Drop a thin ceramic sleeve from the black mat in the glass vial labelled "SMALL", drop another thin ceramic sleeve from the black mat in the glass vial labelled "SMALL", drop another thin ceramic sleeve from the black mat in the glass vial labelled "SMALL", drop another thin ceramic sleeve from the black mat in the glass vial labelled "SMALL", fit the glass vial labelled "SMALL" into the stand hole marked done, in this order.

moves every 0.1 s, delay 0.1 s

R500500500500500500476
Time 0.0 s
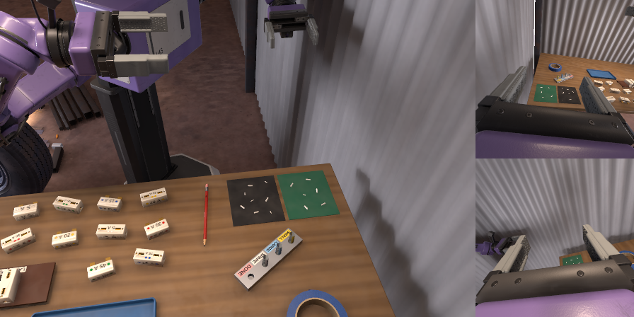C546 R473571380599507514513513402094e367627398 L534610452508507401400504492094e531592590

R502505501500502501500
R506514501500505503500
R512529502501509505500
R518543503502514508500
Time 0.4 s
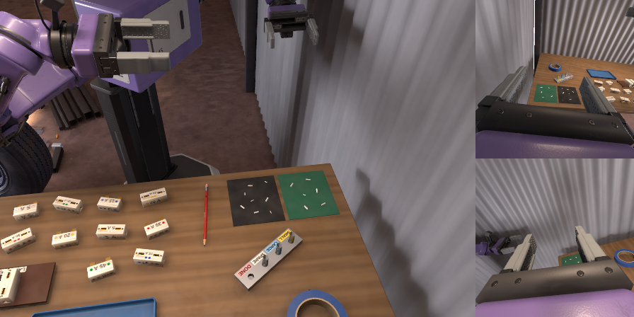C546 R474572380599508512511513402070e366628399 L534610452508507401400504492094e531592590

R522553504502517510500
R524558505502520511500
R524559505502520511500
R524559505502521512500
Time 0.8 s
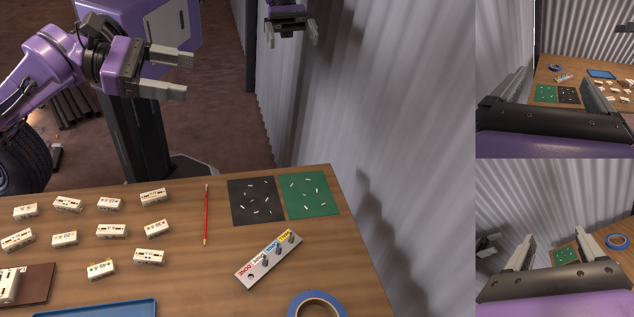C546 R481590381598519493490515402070e364631401 L534610452508507401400504492094e531592590

R523559504502521512500
R523558504502521512500
R523558504502520511500
R523558504502521511500
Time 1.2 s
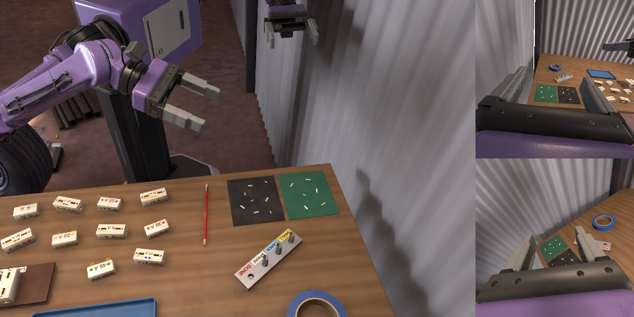C546 R489609383591532472466515407070e363628401 L534610452508507401400504492094e531592590

R524558504502521511500
R524559504502521512500
R524559504502521512500
R524560504502521512500
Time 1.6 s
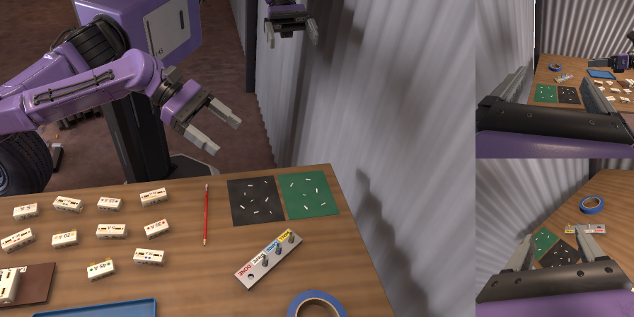C546 R497627384578543454445511417070e371621395 L534610452508507401400504492094e531592590

R523559504502521511500
R522557503502520511500
R519550503501517510500e564483488
R515540503501513508500
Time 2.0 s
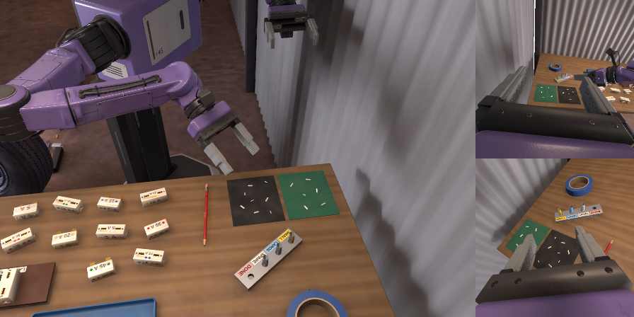C546 R504646385560553440427505432070e391611388 L534610452508507401400504492094e531592590

R511528503501509505500
R507518502501506503500
R504511501500504502500
hold
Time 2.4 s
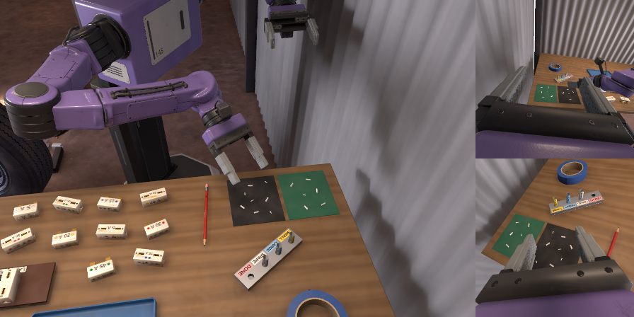C546 R507655386550557435420501439070e405608386 L534610452508507401400504492094e531592590

hold
hold
hold
R501505499497500498460
R502512497495501496460
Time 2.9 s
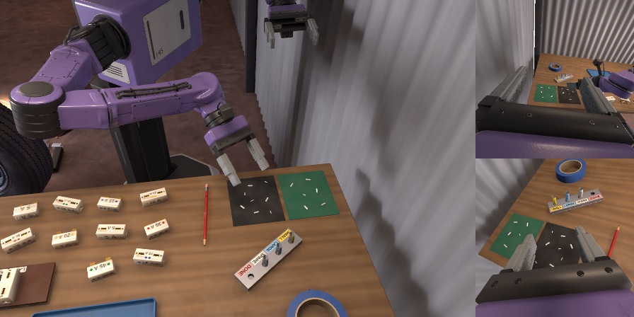C546 R508656386548557434419500441070e407608386 L534610452508507401400504492094e531592590

R503525496492501495464
R504534494492502494500
R504535495492501495500
R503530496494501496500
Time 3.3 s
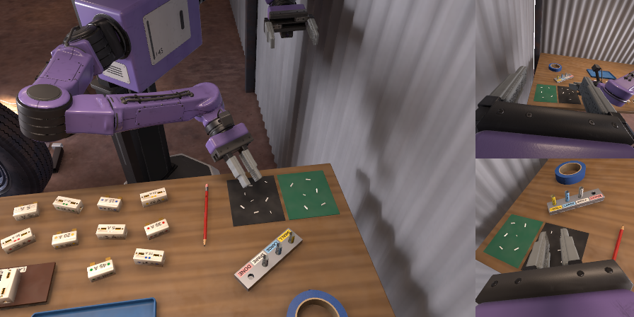C546 R509662385550550429418500442023e410610386 L534610452508507401400504492094e531592590

R501521498495501497500
R500515499
R500509500498500498500
R500507500
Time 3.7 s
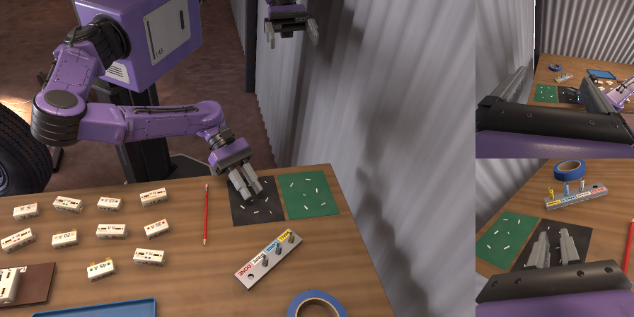C546 R510670384551544426418500443023e415613386 L534610452508507401400504492094e531592590

R500504500499500499500
hold
hold
hold
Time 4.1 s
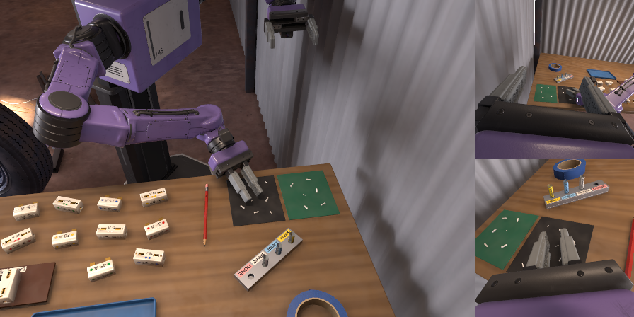C546 R510672384552542426418500443023e416614386 L534610452508507401400504492094e531592590

R500502500
R500505499
R500506499
R500506500
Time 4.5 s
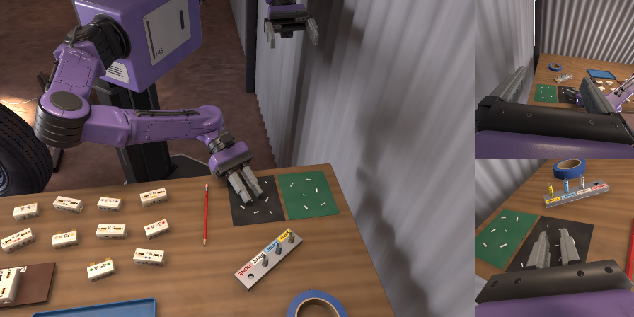C546 R510673384551542425418500443023e416614386 L534610452508507401400504492094e531592590

hold
hold
hold
R499502500500500500485
hold
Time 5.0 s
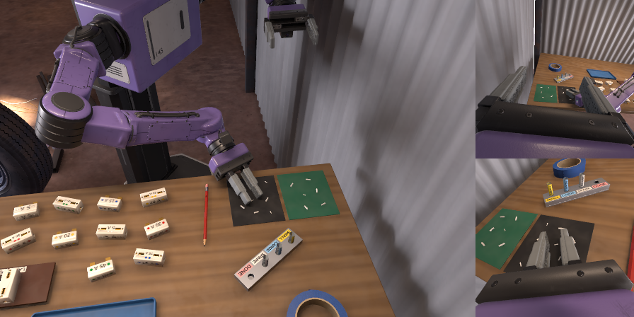C546 R510674384552542425418500443023e416614386 L534610452508507401400504492094e531592590

R499502500
R500502500501500501497
hold
hold
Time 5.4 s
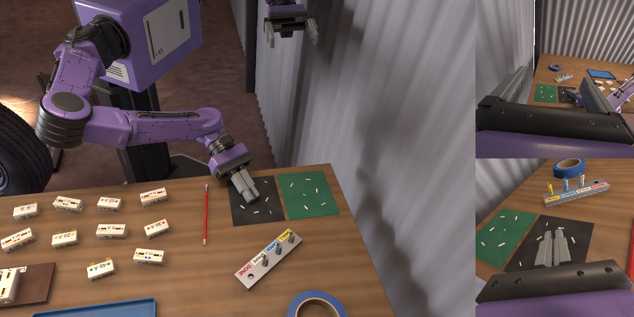C546 R509674384552542425418500443006e416614386 L534610452508507401400504492094e531592590

R500502500501500500509
hold
hold
hold
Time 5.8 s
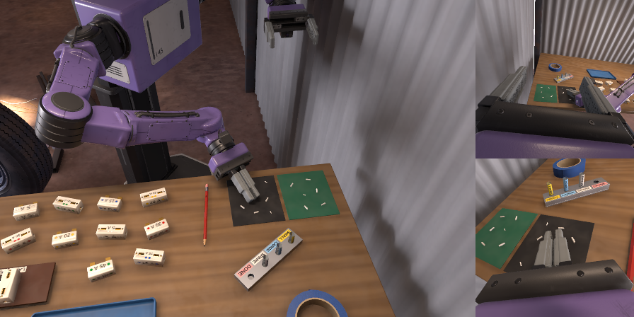C546 R510674384552542425418500443006e416614386 L534610452508507401400504492094e531592590

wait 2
R501493498500497501500
R504484494500493501500
R512472483500488500500
R519465472501484500500
R527467461501481500500
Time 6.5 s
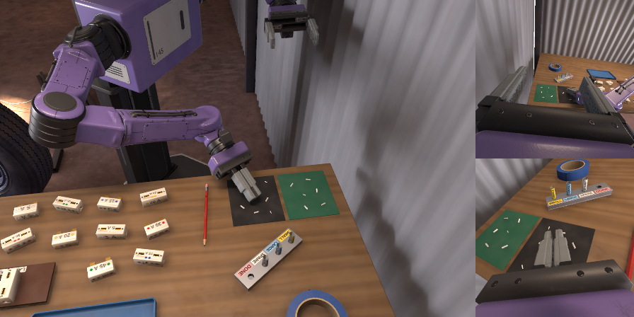C546 R511670382555543428421499439006e412613386 L534610452508507401400504492094e531592590

R532473453501480500500
R536484449501479500500
R537491448500479500500
R532500454500479500500
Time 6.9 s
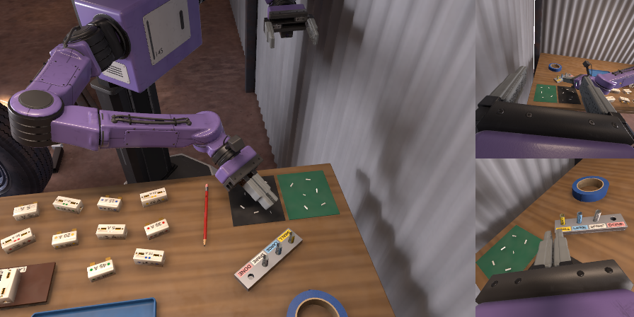C546 R520662369568544442435500424006e404613386 L534610452508507401400504492094e531592590

R525505463500480500500
R515506477500484499500
R508505487500489499500
hold
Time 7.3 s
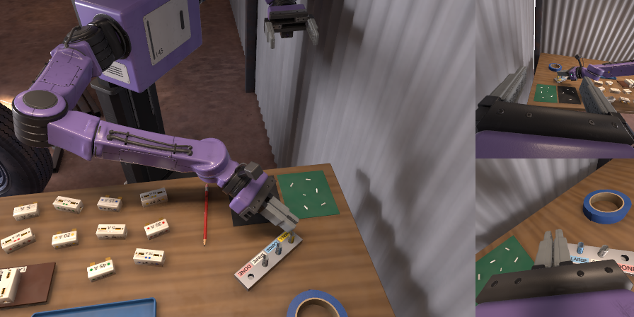C546 R530662356579544458453500412006e406613386 L534610452508507401400504492094e531592590

hold
hold
hold
R500501500500500500516
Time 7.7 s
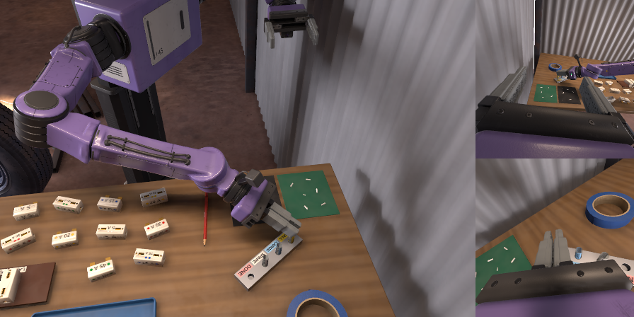C546 R530663355581544462457500410006e406613386 L534610452508507401400504492094e531592590

hold
R500500500
hold
hold
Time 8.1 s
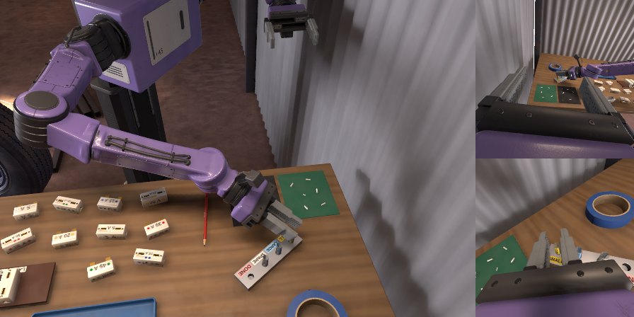C546 R530663355581544462457500410022e406613386 L534610452508507401400504492094e531592590

hold
hold
R500497503500495500500
R499494506500489500500
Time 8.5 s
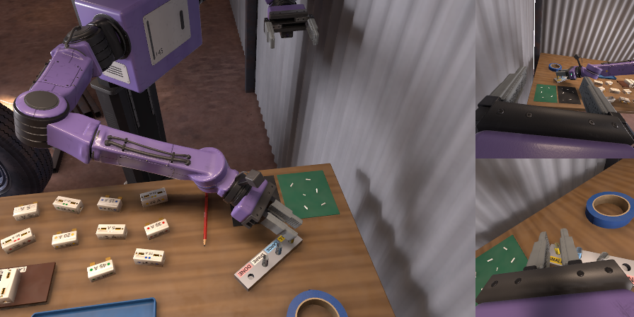C546 R530663355581544462457500410022e406613386 L534610452508507401400504492094e531592590

R496492511500483500500
R493492518500480500500
R491494525500478500500
R489496529500477499500
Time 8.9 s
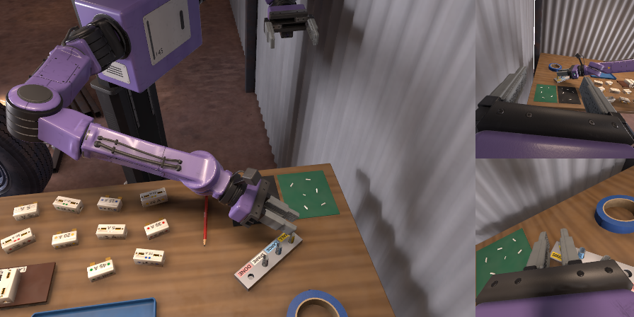C546 R529661358586544474471500404022e404610386 L534610452508507401400504492094e531592590

R487500531500477499500
R485505530500477499500e509464509
R485512530500477500500e512474507
R486518529500477500500e514486504
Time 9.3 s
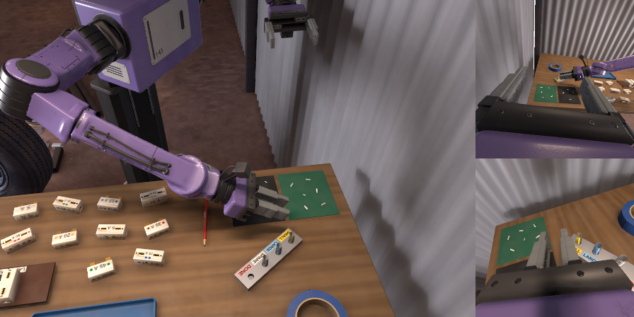C546 R525661368590543499499500400022e404598388 L534610452508507401400504492094e531592590

R489523525501478500500
R491524519501480500500
R494521512500484500500
R496517507500489500500
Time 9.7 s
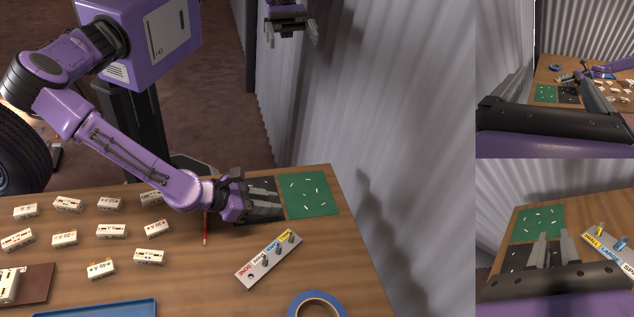C546 R522667375589542518519500402022e409595389 L534610452508507401400504492094e531592590

R498512504500493500500
R499508503500495500500
R500504501
hold
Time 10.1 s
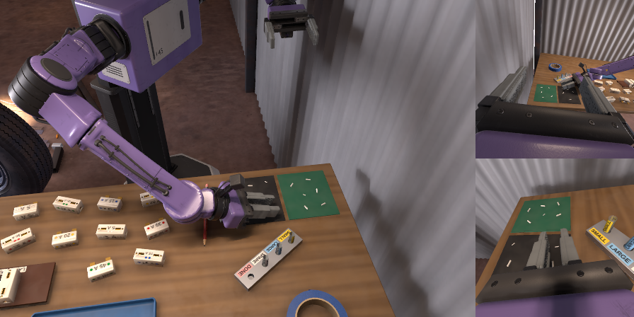C546 R521672377586542527530500405022e412597389 L534610452508507401400504492094e531592590

hold
hold
R500502500
R499505500
R499506500
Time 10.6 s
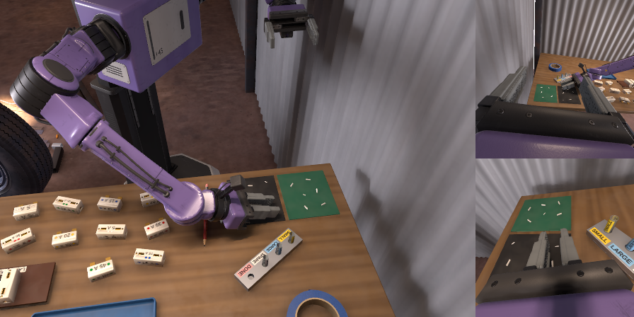C546 R521672377586542528531500405022e413598389 L534610452508507401400504492094e531592590

R499506500
R500504500
hold
hold
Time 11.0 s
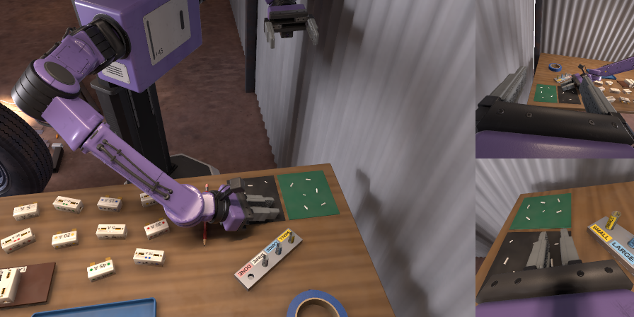C546 R521674377586542528531500405023e413599388 L534610452508507401400504492094e531592590

hold
R500501500500500500485
hold
hold
hold
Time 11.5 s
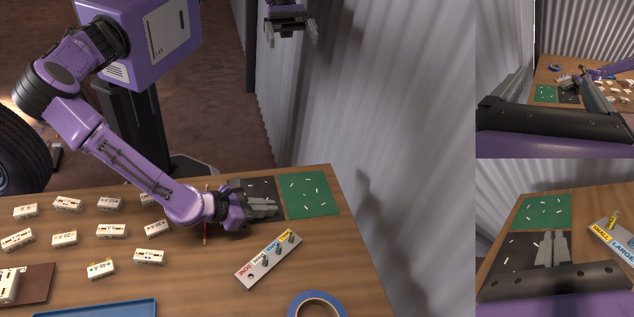C546 R521674377586542528531500405006e413599388 L534610452508507401400504492094e531592590

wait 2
R501493498500500501500
R502484496500500502500
R507470487499500503500
R512463476498500505500
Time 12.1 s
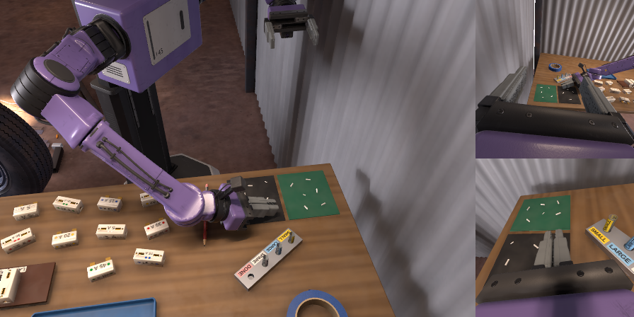C546 R521673377586542528531500405006e413598389 L534610452508507401400504492094e531592590

R518465462498500506500
R522475453498500506500
R521490454498500506500
R519500461498500505500
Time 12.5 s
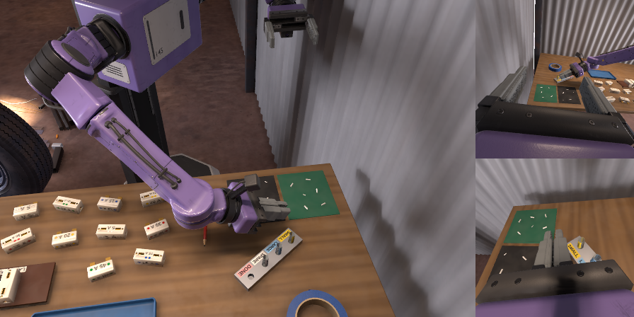C546 R526661365583549527531500405007e421592392 L534610452508507401400504492094e531592590

R512506475499500504500
R507507486499501503500
hold
hold
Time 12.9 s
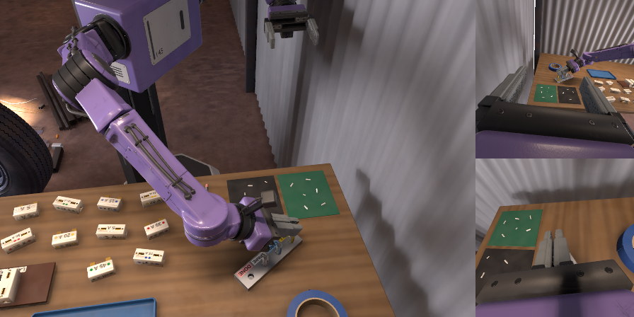C546 R531663356581553527531500405007e430597393 L534610452508507401400504492094e531592590

hold
hold
hold
R500500500500500500516
hold
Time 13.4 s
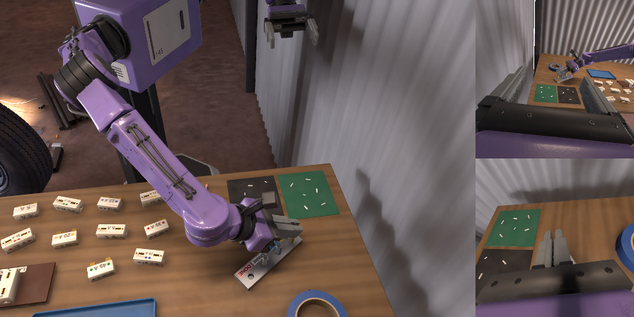C546 R531663356581553526530500405007e431597393 L534610452508507401400504492094e531592590

hold
hold
hold
hold
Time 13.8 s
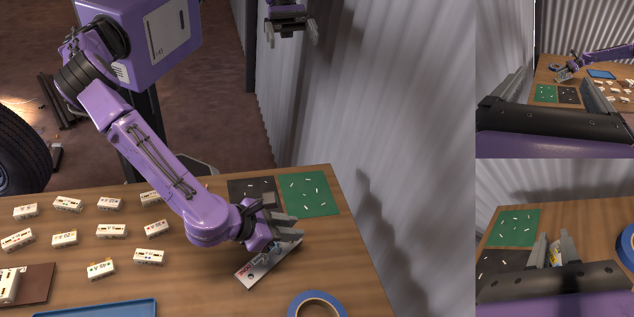C546 R531663356581553526531500405023e431597393 L534610452508507401400504492094e531592590

R499497505500495499500
R497494511500490498500
R494491524501484497500
R490491537501481497500
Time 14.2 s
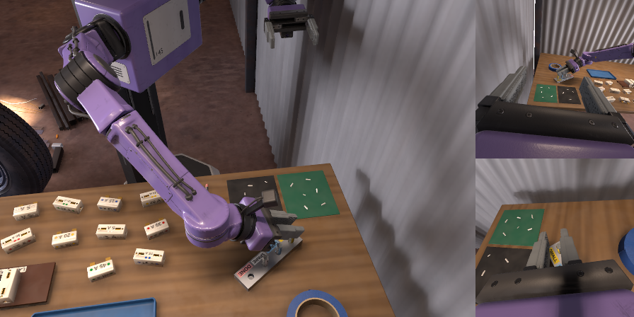C546 R530662358580552531536500407023e431598393 L534610452508507401400504492094e531592590

R487494551502479497500
R484497561502478497500
R483502568503478497500
R482507569503478497500
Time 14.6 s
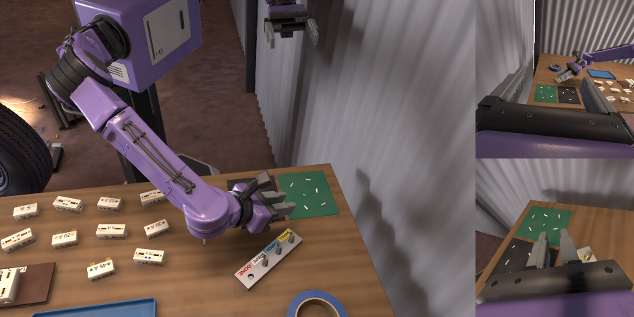C546 R526661374572549548556500417023e428595393 L534610452508507401400504492094e531592590

R483514567503478497500
R484518561503478497500
R487522548503480497500
R491522534503483498500
